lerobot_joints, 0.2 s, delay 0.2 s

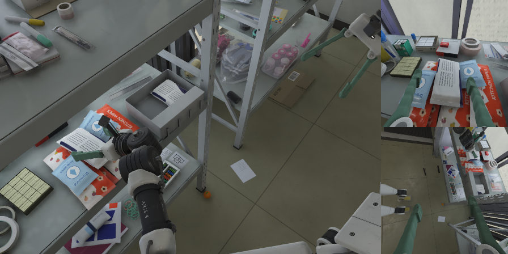R joints 139 38 -67 139 -75 14 -79, 416 -79 364, 27 49 -83, 92 10 37, 124. L joints 81 45 -58 84 -22 -58 -99, 827 451 117, 79 31 -52, 26 -95 -17, 120. Torso joints 462. Camera 205 592 940, 45 -40 -80, -67 -74 0
{"right_j1.pos": 139.1, "right_j2.pos": 38.3, "right_j3.pos": -67.0, "right_j4.pos": 139.0, "right_j5.pos": -75.2, "right_j6.pos": 14.2, "right_j7.pos": -79.2, "right_grip.pos": 100, "left_j1.pos": 81.3, "left_j2.pos": 45.0, "left_j3.pos": -58.2, "left_j4.pos": 84.0, "left_j5.pos": -22.4, "left_j6.pos": -57.8, "left_j7.pos": -98.8, "left_grip.pos": 97, "t1.pos": 462.3}

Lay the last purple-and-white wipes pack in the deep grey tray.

{"right_j1.pos": 139.0, "right_j2.pos": 38.4, "right_j3.pos": -67.1, "right_j4.pos": 138.9, "right_j5.pos": -75.2, "right_j6.pos": 14.2, "right_j7.pos": -79.3, "right_grip.pos": 100, "left_j1.pos": 82.6, "left_j2.pos": 41.9, "left_j3.pos": -57.6, "left_j4.pos": 77.3, "left_j5.pos": -23.4, "left_j6.pos": -54.8, "left_j7.pos": -99.4, "left_grip.pos": 93, "t1.pos": 462.3}
